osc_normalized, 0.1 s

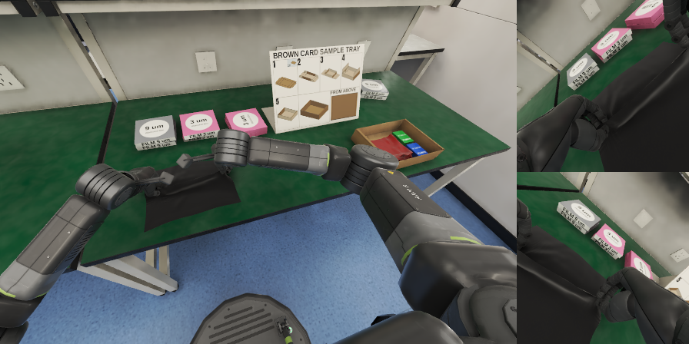R 544 -50 53, 2 0 -100, 100 4 2, 0, tips 16 46 122, 21 59 125, 5 55 124, -13 53 122, -28 55 109. L 538 161 16, 1 0 -100, -100 5 -1, 0, tips 17 -48 120, 22 -61 125, 4 -59 124, -12 -57 121, -28 -59 109. Base. Head -17 43. Camera 148 -24 535, 58 -22 -78, -29 -96 5

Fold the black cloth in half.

[0.001, 0.000, 0.007, 0.000, 0.000, 0.000, 1.00, 0.000, 0.000, 0.000, 0.000, 0.000, 0.000, 0.000, 0.000, 0.000, 0.000, 0.000, 0.000, 0.000, 0.000, 0.000, 0.001, 0.003, 0.037, 0.000, 0.000, 0.000, 1.00, 0.004, -0.007, -0.002, 0.000, 0.000, 0.000, 0.000, 0.000, 0.000, 0.000, 0.006, 0.000, 0.000, 0.006, 0.000, 0.000, 0.000, 0.000, 0.000, 0.000]
